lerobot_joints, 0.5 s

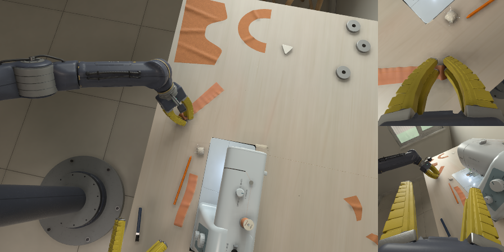R joints -34 36 27 134 -113 39 -18, 409 -378 217, 87 43 -24, 32 -86 -39, 110. L joints 58 -10 -53 27 92 -71 133, 724 -150 16, 5 -57 -82, -100 -8 -1, 11. Camera 580 -370 1014, 14 19 -97, 80 -60 0
{"right_j1.pos": -34.4, "right_j2.pos": 35.9, "right_j3.pos": 26.5, "right_j4.pos": 134.3, "right_j5.pos": -113.3, "right_j6.pos": 39.5, "right_j7.pos": -18.1, "right_grip.pos": 100, "left_j1.pos": 58.2, "left_j2.pos": -9.5, "left_j3.pos": -53.0, "left_j4.pos": 27.0, "left_j5.pos": 91.8, "left_j6.pos": -71.0, "left_j7.pos": 133.2, "left_grip.pos": 10}

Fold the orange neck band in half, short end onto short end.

{"right_j1.pos": -34.4, "right_j2.pos": 35.9, "right_j3.pos": 26.5, "right_j4.pos": 134.3, "right_j5.pos": -113.3, "right_j6.pos": 39.5, "right_j7.pos": -18.1, "right_grip.pos": 100, "left_j1.pos": 58.1, "left_j2.pos": -9.1, "left_j3.pos": -52.9, "left_j4.pos": 28.1, "left_j5.pos": 91.9, "left_j6.pos": -71.6, "left_j7.pos": 134.1, "left_grip.pos": 10}
